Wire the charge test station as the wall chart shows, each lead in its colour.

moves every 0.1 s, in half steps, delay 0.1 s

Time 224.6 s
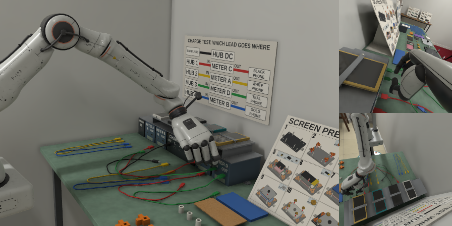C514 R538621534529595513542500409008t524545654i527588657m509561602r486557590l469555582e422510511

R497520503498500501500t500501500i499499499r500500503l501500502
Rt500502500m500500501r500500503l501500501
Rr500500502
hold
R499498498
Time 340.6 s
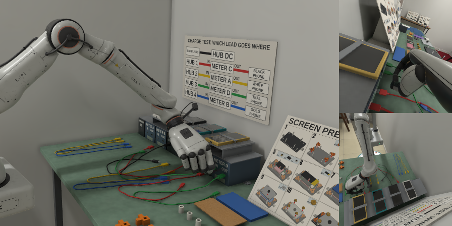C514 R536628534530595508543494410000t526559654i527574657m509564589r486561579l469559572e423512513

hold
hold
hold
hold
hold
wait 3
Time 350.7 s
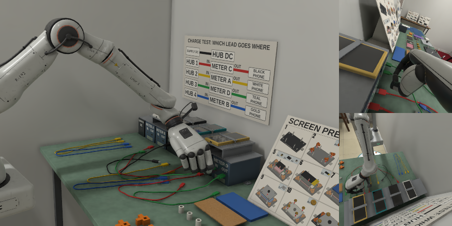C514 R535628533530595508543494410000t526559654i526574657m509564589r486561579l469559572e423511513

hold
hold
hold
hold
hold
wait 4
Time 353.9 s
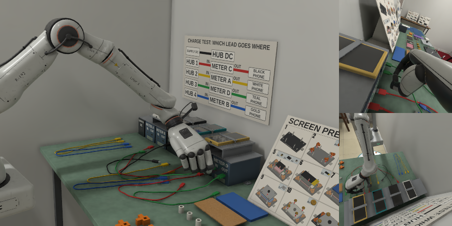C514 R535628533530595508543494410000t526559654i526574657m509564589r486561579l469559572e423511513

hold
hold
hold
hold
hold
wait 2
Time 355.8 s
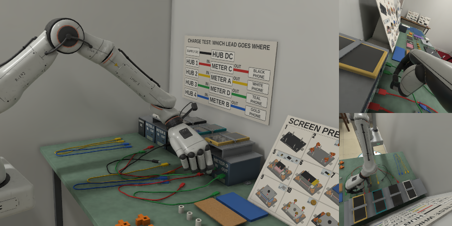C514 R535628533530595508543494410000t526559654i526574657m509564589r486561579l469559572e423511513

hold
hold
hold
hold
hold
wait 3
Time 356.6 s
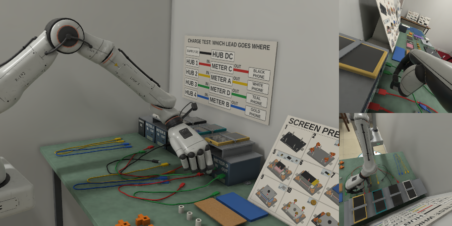C514 R535628533530595508543494410000t526559654i526574657m509564589r486561579l469559572e423511513

hold
hold
hold
hold
hold
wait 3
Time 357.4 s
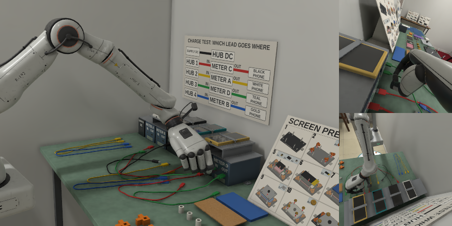C514 R535628533530595508543494410000t526559654i526574657m509564589r486561579l469559572e423511513

hold
hold
hold
hold
hold
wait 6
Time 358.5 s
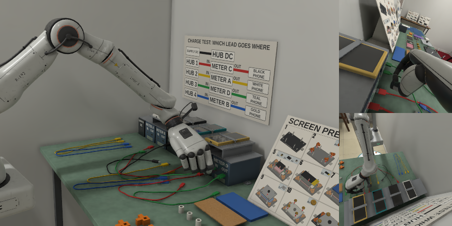C514 R535628533530595508543494410000t526559654i526574657m509564589r486561579l469559572e423511513

hold
hold
hold
hold
hold
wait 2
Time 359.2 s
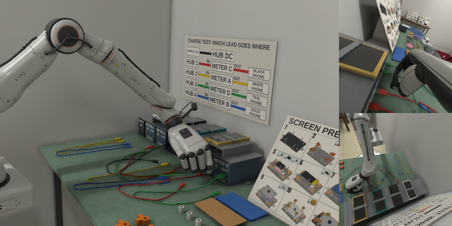C514 R535628533530595508543494410000t526559654i526574657m509564589r486561579l469559572e423511513

hold
hold
hold
hold
hold
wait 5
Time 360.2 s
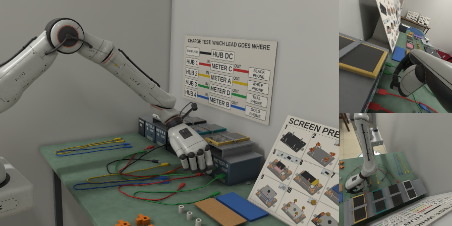C514 R535628533530595508543494410000t526559654i526574657m509564589r486561579l469559572e423511513

hold
hold
hold
hold
hold
hold
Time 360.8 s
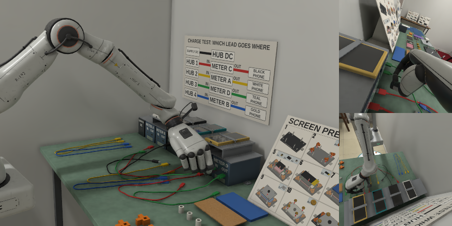C514 R535628533530595508543494410000t526559654i526574657m509564589r486561579l469559572e423511513

hold
hold
hold
hold
hold
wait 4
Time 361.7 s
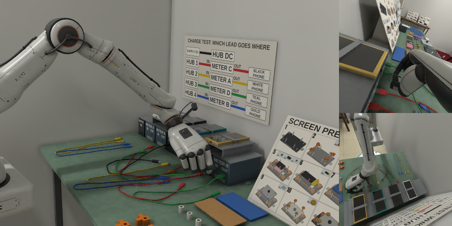C514 R535628533530595508543494410000t526559654i526574657m509564589r486561579l469559572e423511513

hold
hold
hold
hold
hold
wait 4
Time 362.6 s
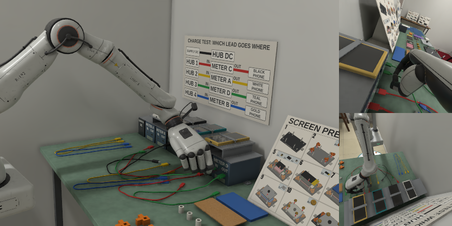C514 R535628533530595508543494410000t526559654i526574657m509564589r486561579l469559572e423511513

hold
hold
hold
hold
hold
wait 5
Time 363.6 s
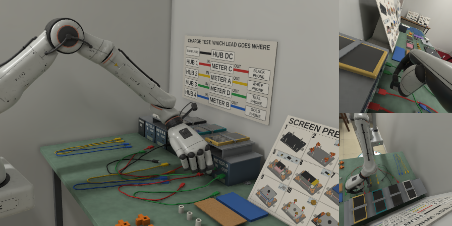C514 R535628533530595508543494410000t526559654i526574657m509564589r486561579l469559572e423511513

hold
hold
hold
hold
hold
hold
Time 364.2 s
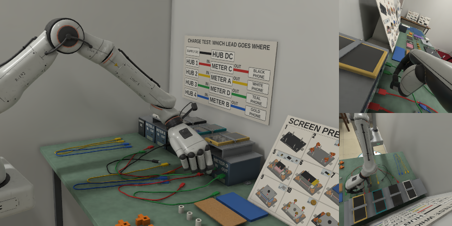C514 R535628533530595508543494410000t526559654i526574657m509564589r486561579l469559572e423511513

hold
hold
hold
hold
hold
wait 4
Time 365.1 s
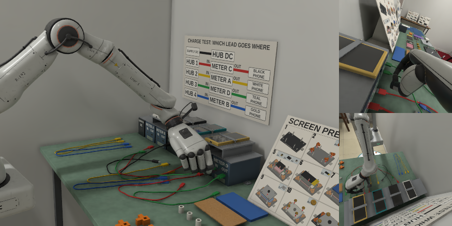C514 R535628533530595508543494410000t526559654i526574657m509564589r486561579l469559572e423511513

hold
hold
hold
hold
hold
hold
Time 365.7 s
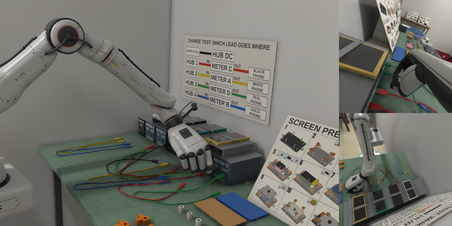C514 R535628533530595508543494410000t526559654i526574658m509564589r486561579l469559572e423511513

hold
hold
hold
hold
hold
hold
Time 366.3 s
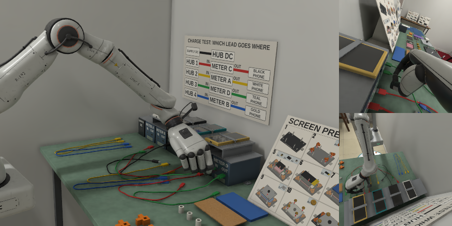C514 R535628533530595508543494410000t526559654i526574658m509564589r486561579l469559572e423511513

hold
hold
hold
hold
hold
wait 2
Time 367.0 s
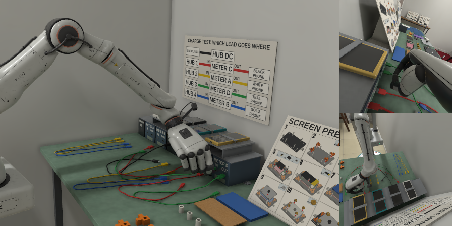C514 R535628533530595508543494410000t526559654i526574658m509564589r486561579l469559572e423511513

hold
hold
hold
hold
hold
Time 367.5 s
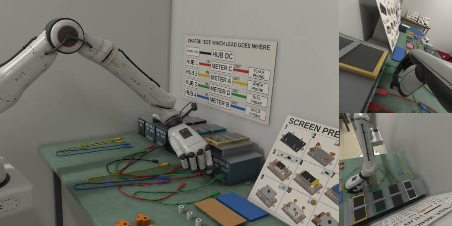C514 R535628533530595508543494410000t526559654i526574658m509564589r486561579l469559572e423511513

hold
hold
hold
hold
hold
hold
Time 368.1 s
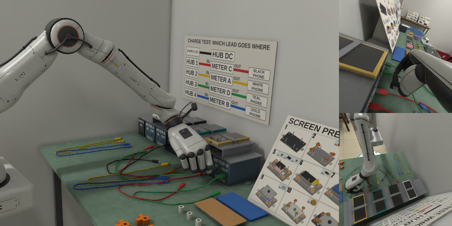C514 R535628533530595508543494410000t526559654i526574658m509564589r486561579l469559572e423511513

hold
hold
hold
hold
hold
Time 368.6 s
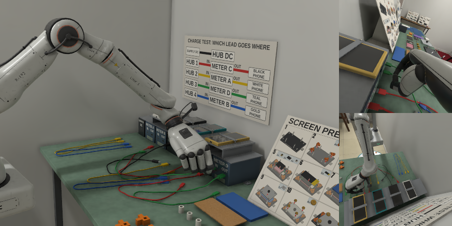C514 R535628533530595508543494410000t526559654i526574658m509564589r486561579l469559572e423511513

hold
hold
hold
hold
hold
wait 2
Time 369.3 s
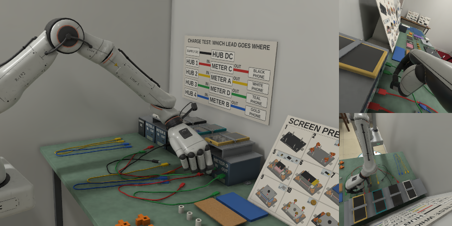C514 R535628533530595508543494410000t526559654i526574658m509564589r486561579l469559572e423511513

hold
hold
hold
hold
hold
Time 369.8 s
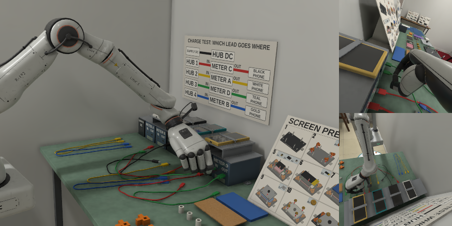C514 R535628533530595508543494410000t526559654i526574658m509564589r486561579l469559572e423511513

hold
hold
hold
hold
hold
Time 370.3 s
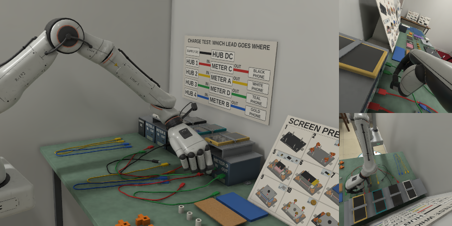C514 R535628533530595508543494410000t526559654i526574658m509564589r486561579l469559572e423511513

hold
hold
hold
hold
hold
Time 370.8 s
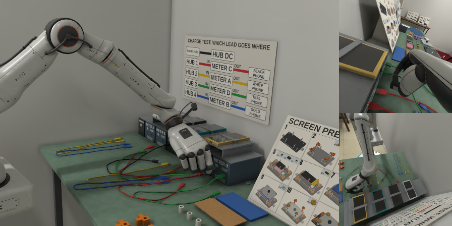C514 R535628533530595508543494410000t526559654i526574658m509564589r486561579l469559572e423511513

hold
hold
hold
hold
hold
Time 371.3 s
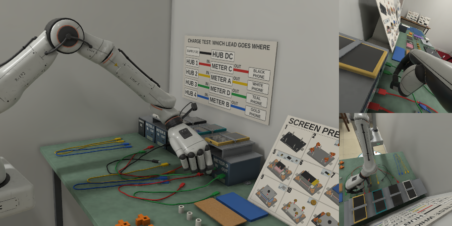C514 R535628533530595508543494410000t526559654i526574658m509564589r486561579l469559572e423511513

hold
hold
hold
hold
hold
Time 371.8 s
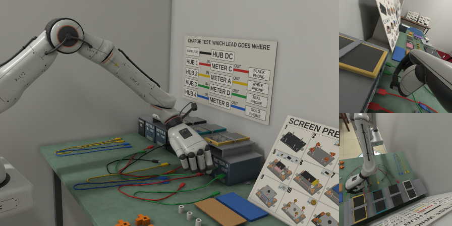C514 R535628533530595508543494410000t526559654i526574658m509564589r486561579l469559572e423511513

hold
hold
hold
hold
hold
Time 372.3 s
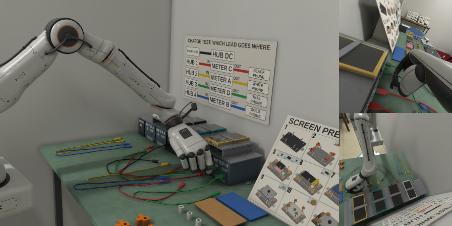C514 R535628533530595508543494410000t526559654i526574658m509564589r486561579l469559572e423511513

hold
hold
hold
hold
hold
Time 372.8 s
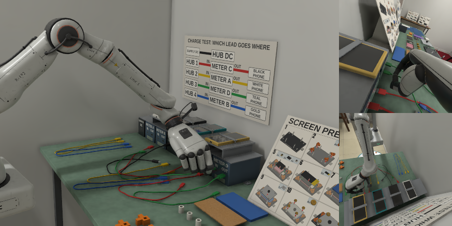C514 R535628533530595508543494410000t526559654i526574658m509564589r486561579l469559572e423511513

hold
hold
hold
hold
hold
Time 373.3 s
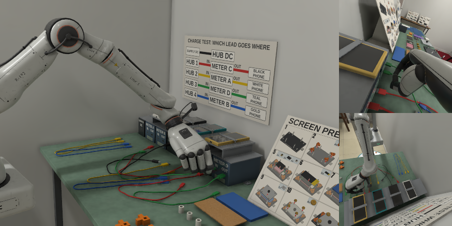C514 R535628533530595508543494410000t526559654i526574658m509564589r486561579l469559572e423511513

hold
hold
hold
hold
hold
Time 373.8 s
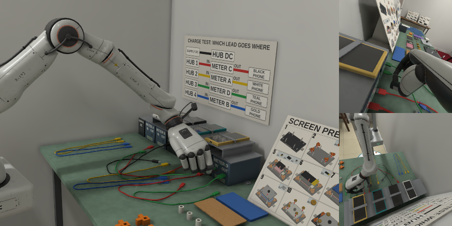C514 R535628533530595508543494410000t526559654i526574658m509564589r486561579l469559572e423511513

hold
hold
hold
hold
hold
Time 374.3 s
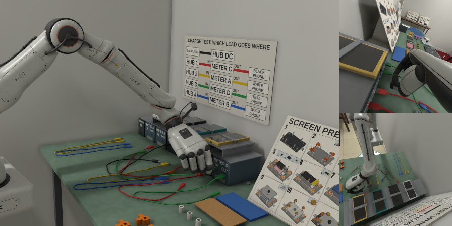C514 R535628533530595508543494410000t526559654i526574658m509564589r486561579l469559572e423511513

hold
hold
hold
hold
hold
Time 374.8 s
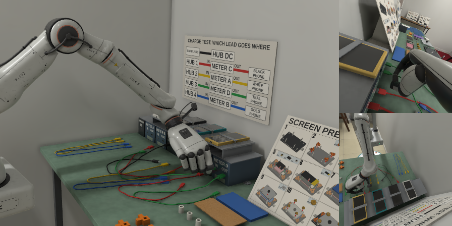C514 R535628533530595508543494410000t526559654i526574658m509564589r486561579l469559572e423511513

hold
hold
hold
hold
hold
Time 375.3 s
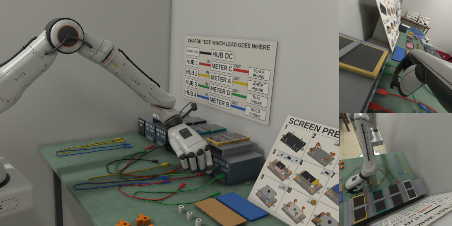C514 R535628533530595508543494410000t526559654i526574658m509564589r486561579l469559572e423511513

hold
hold
hold
hold
hold
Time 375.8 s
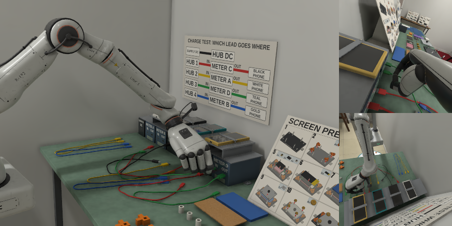C514 R535628533530595508543494410000t526559654i526574658m509564589r486561579l469559572e423511513

hold
hold
hold
hold
hold
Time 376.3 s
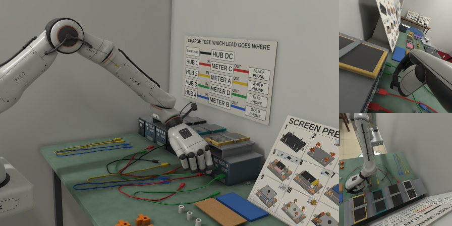C514 R535628533530595508543494410000t526559654i526574658m509564589r486561579l469559572e423511513

hold
hold
hold
hold
hold
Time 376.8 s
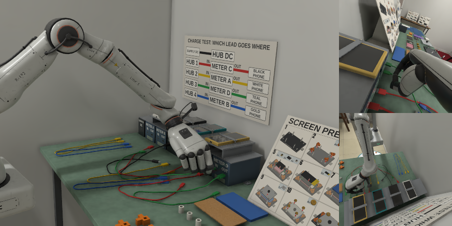C514 R535628533530595508543494410000t526559654i526574658m509564589r486561579l469559572e423511513

hold
hold
hold
hold
hold
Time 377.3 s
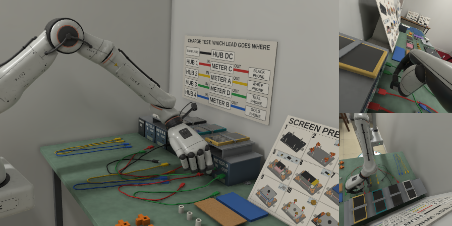C514 R535628533530595508543494410000t526559654i526574658m509564589r486561579l469559572e423511513

hold
hold
hold
hold
hold
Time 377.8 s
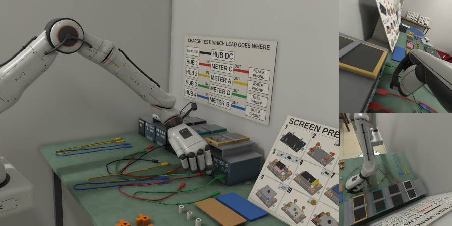C514 R535628533530595508543494410000t526559654i526574658m509564589r486561579l469559572e423511513

hold
hold
hold
hold
hold
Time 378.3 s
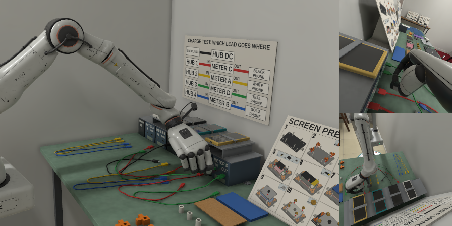C514 R535628533530595508543494410000t526559654i526574658m509564589r486561579l469559572e423511513

hold
hold
hold
hold
hold
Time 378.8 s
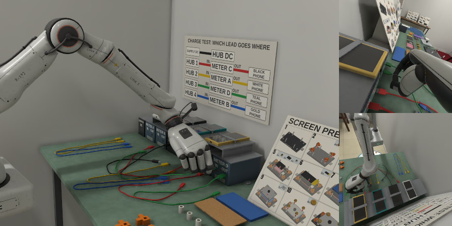C514 R535628533530595508543494410000t526559654i526574658m509564589r486561579l469559572e423511513

hold
hold
hold
hold
hold
